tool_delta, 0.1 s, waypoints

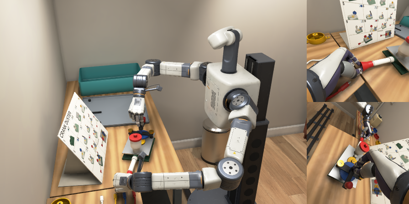R -85 806 1333, -1 100 -1, -15 -1 -99, 0, tips 15 39 125, 23 47 125, 7 49 125, -10 42 59, -22 40 53. L -137 898 1015, 11 73 68, 99 0 -16, 2, tips 15 -34 124, 16 -59 125, 6 -44 74, -10 -40 66, -22 -39 60. Base. Camera 926, -1 45 89, 100 2 0

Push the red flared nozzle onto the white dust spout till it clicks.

R499498518502500499500t501510498i499496499m500498499r500499503l501499503 L508497508499500500508t502505501i499496501m500500500r500500500l501499500 B500500500
